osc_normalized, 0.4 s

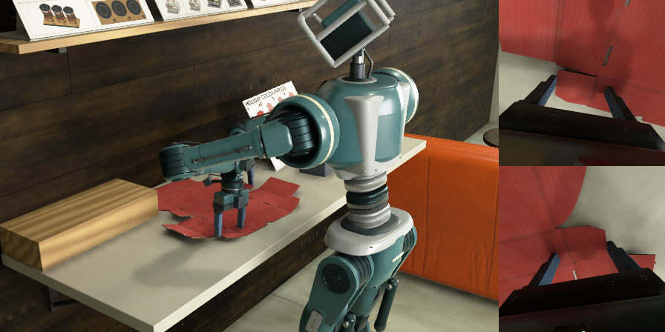R 551 -128 20, 0 -11 -99, -1 -99 11, 89. L 360 147 20, 1 11 -99, -1 -99 -11, 90. Base. Camera -779 1362 830, 62 -71 -34, -76 -65 -1

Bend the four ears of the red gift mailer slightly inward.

[0.003, 0.039, 0.060, -0.315, -0.002, -0.006, -0.52, -0.004, -0.039, 0.057, 0.308, -0.003, -0.006, -0.54, 0.000, 0.000, 0.000]
